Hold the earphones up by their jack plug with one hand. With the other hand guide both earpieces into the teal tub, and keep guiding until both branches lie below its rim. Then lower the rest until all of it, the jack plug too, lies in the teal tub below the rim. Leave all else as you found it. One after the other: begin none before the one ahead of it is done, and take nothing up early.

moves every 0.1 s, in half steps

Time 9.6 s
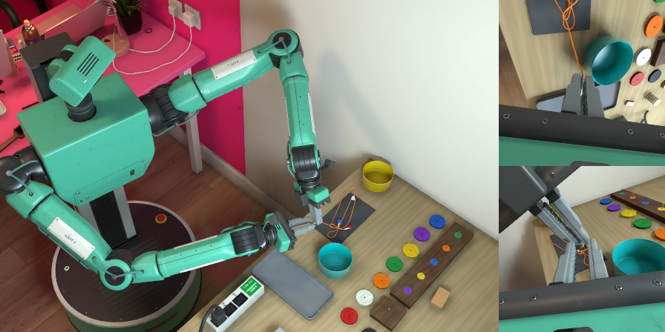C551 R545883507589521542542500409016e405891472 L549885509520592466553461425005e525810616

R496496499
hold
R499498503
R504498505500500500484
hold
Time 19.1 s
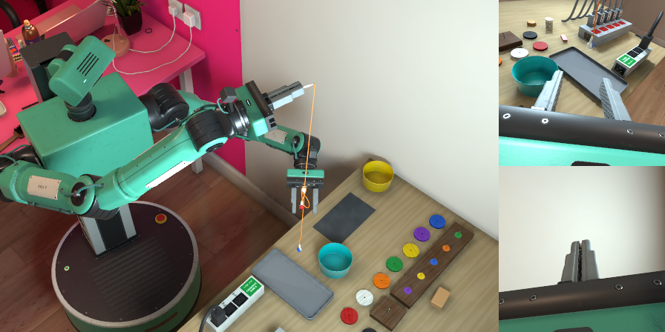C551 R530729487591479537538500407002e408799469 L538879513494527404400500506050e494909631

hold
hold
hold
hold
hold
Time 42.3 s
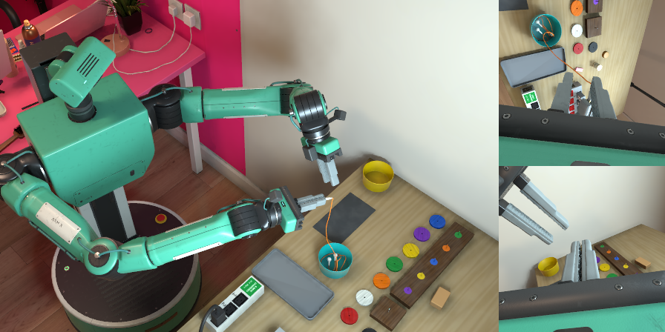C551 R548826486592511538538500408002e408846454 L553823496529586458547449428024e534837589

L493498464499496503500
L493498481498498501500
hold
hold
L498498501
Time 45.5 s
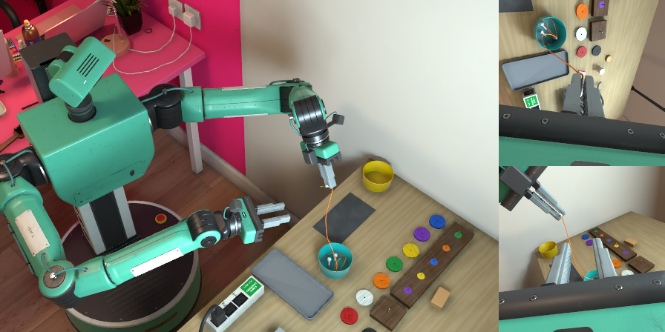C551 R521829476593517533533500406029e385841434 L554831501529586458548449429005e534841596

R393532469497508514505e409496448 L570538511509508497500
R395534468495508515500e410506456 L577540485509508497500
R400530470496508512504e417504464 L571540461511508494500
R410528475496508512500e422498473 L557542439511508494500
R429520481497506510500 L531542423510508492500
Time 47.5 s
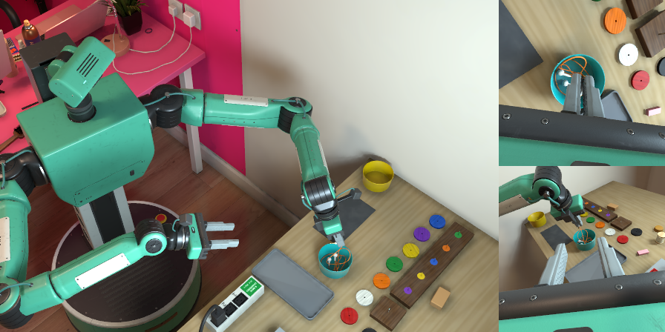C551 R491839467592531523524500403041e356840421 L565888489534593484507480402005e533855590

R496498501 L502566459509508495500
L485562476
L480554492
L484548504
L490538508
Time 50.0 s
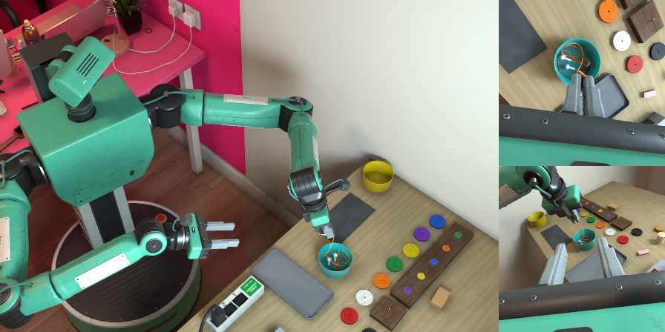C551 R491839467592531523524500403041e356840421 L555872491535592485504483402005e534852588

L461398521
L460398519
Re504502499 L459402511e502446487
L458420490e499434479
L462440471e497436467
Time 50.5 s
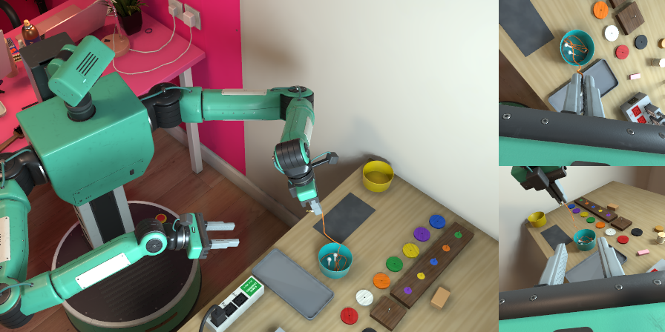C551 R491839467592531523524500403041e356841421 L545849492535592486504483402005e534838585

R497498499 L471462468e495452470
L480476475498500501500e496462482
L488488490
L495494498
hold
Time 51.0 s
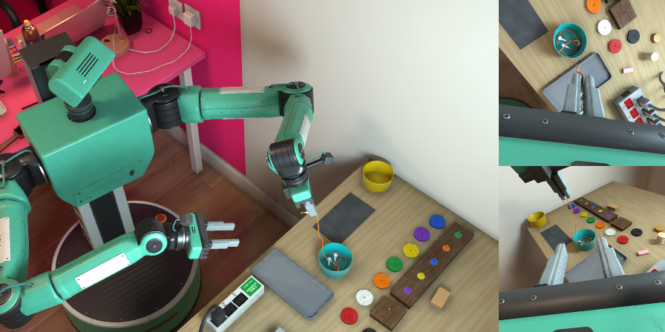C551 R491838467592531523524500403041e356841421 L542844488535593485505482402005e534830581

hold
R496498501
hold
L497498491
L497502469
L506506447
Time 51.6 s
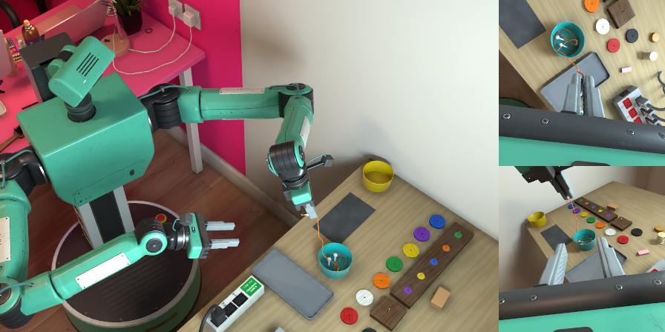C551 R491838467592531523524500403041e356841421 L542845485535593485504482402005e533830578

L518510432
L536516434
L556520448
L573522471
L580526492
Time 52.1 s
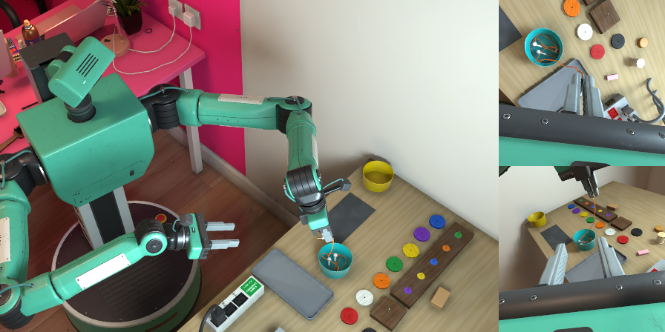C551 R491839467592531523524500403041e356841421 L553850470534593486505483402005e531831566

L579530514499500498500
L574534533
L561536550
L545538565
L525536574
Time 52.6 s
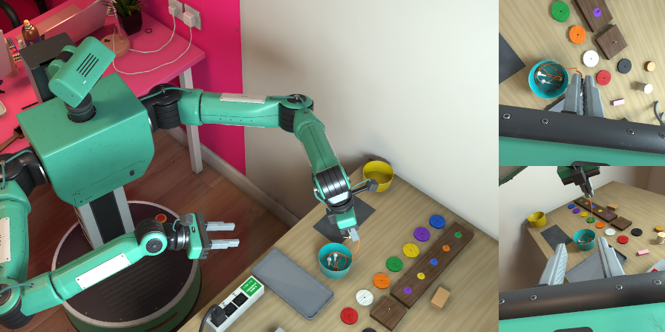C551 R491839467592531523524500403041e356841421 L570858477535593485505483402005e533836575

L503538578
L479540571e504516575
L457542563
L442542545
L432546523
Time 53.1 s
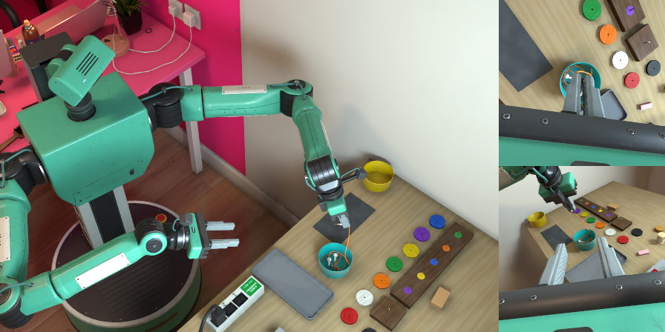C551 R491838467592531523524500403041e356841421 L565871496535592485504482402005e534841595

R497498499 L430550496
L438554471
L460558453
L485558442
L511558447
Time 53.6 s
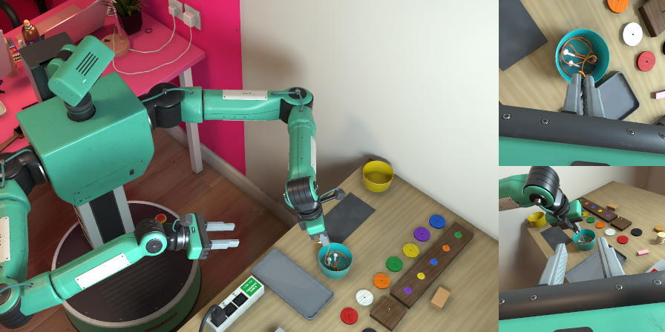C551 R491839467592531523524500403041e356841421 L553886488535593486505483402005e534846589

L533554462
L544552482e499514479
L542548499
L530544512
L515542518
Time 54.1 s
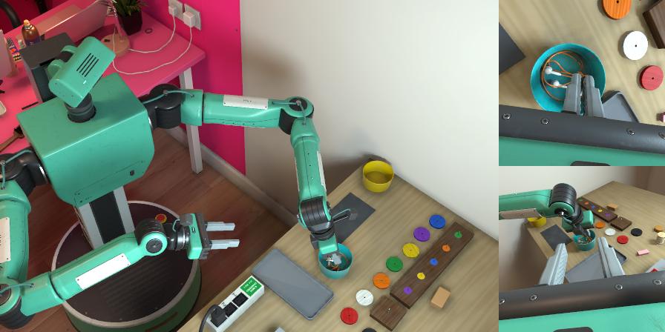C551 R491838467592531523524500403041e356841421 L563901484535593485505483402005e534850585

L504536516
L498528511
L496518508
hold
hold
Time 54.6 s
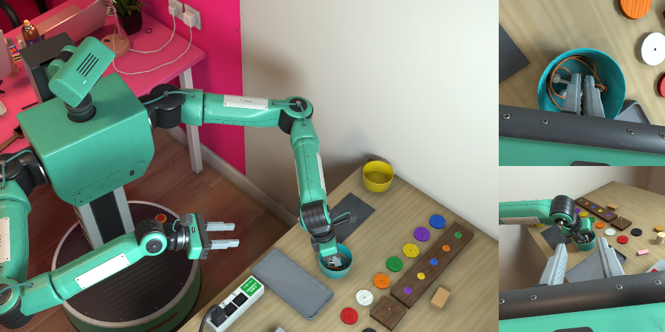C551 R491838467592531523524500403041e356841421 L564908487535593485505482402005e534853588

hold
L498498501500500500512
hold
hold
hold
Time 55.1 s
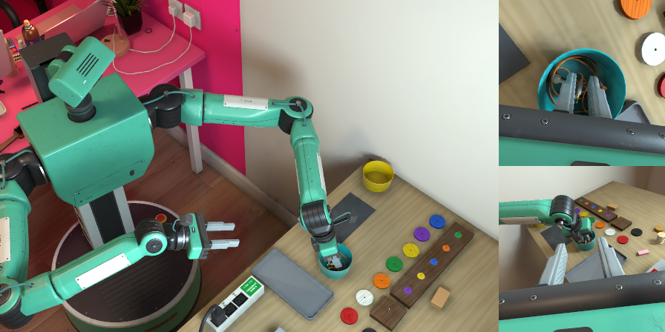C551 R491839467592531523524500403041e356841421 L564908487535593485505483402017e534853588

L494488502
L489474504
L483458506
L479446508
L478440510499502498503
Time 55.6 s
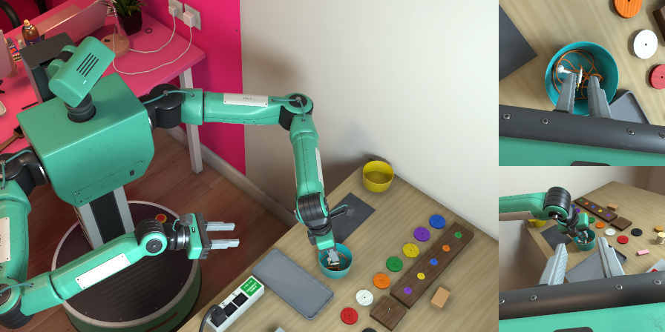C551 R491838467592531523524500403041e356841421 L560899488535593485505482402017e534850589

L479438514501504497500
L486436520505512496506
L491434527508522493500
L495430532509530490508e500468530
L496428536509534490500e498470530
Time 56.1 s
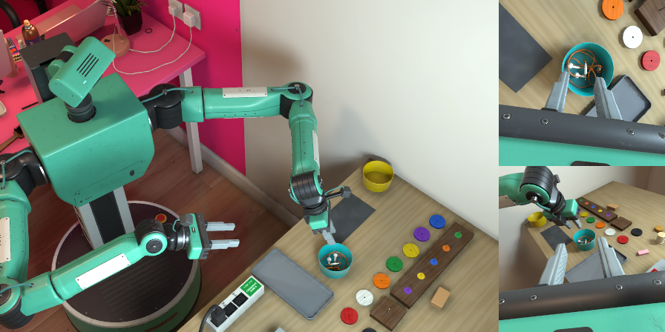C551 R491839467592531523524500403041e356841421 L558882495538591483486488402034e534844596

L496428536509534490508
L496430536509532490500
L497436533509530490506
L498442529510528492500
L497454522506522494500
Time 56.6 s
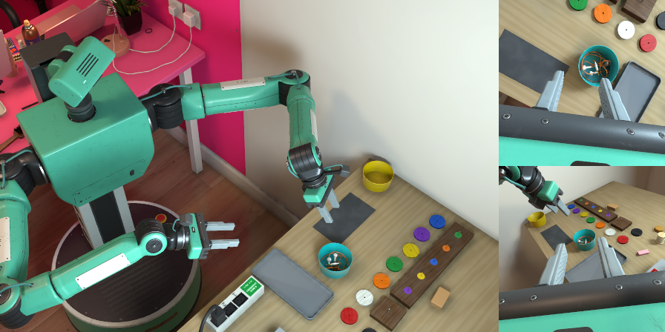C551 R491838467592531523524500403041e356841421 L558867503540590480460497408048e533839604

L497466516504514494500
L497480510503508497500
hold
L498496501500500500503
hold
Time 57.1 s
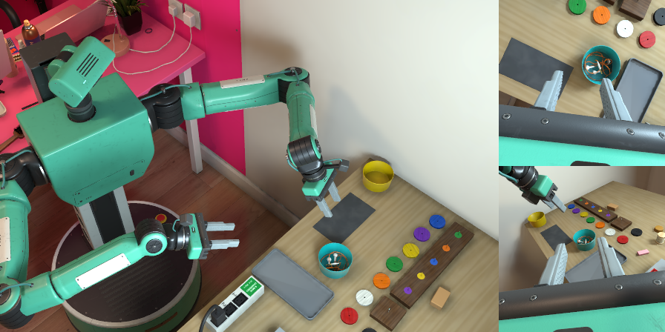C551 R491839467592531523524500403041e356841421 L558862505540589479453500411051e533838606

hold
hold
hold
hold
hold
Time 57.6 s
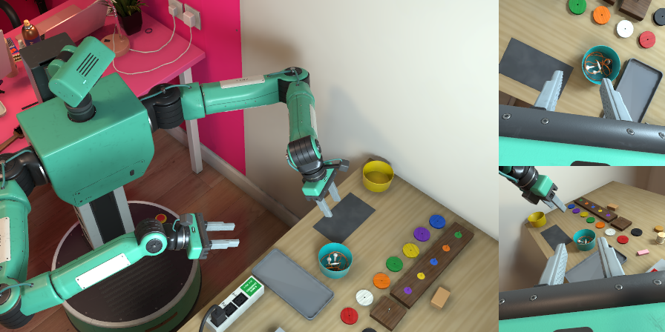C551 R491839467592531523524500403041e356841421 L558862505540589479454500411051e533838606

hold
hold
hold
hold
hold
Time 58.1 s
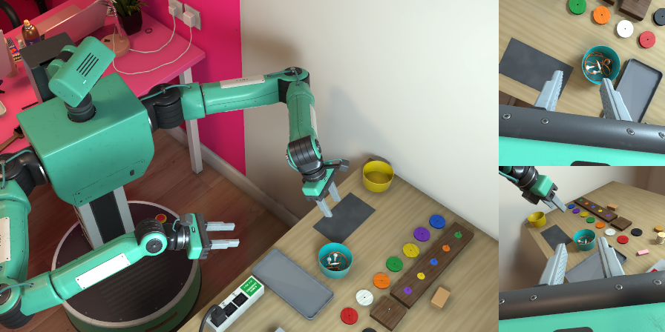C551 R491838467592531523524500403041e356841421 L558862505540589479454500411051e533838606

done
